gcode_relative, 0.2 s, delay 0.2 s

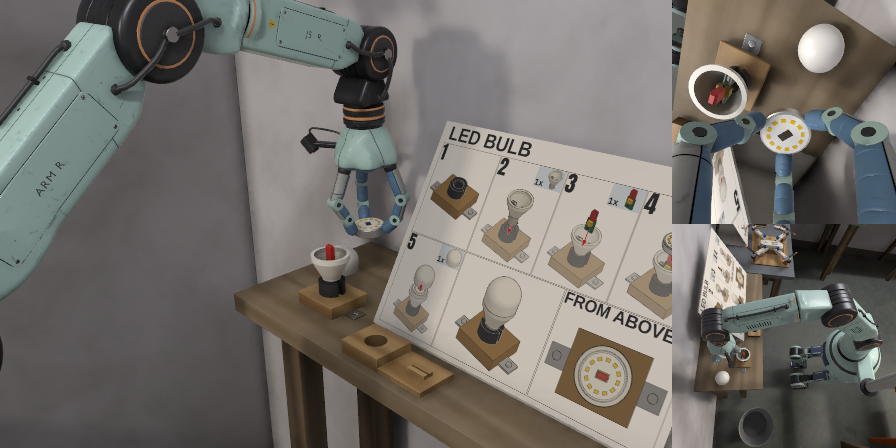R 576 86 111, 0 1 -100, 100 -4 0, 44, tips 0 -28 146, 27 15 146, -27 16 146. Camera -76 -723 520, 55 75 -37, 79 -61 -5

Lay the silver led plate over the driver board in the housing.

G91 G1 X-23.4 Y-1.6 Z6.9 A0.1 B0.2 C8.1 S29.3
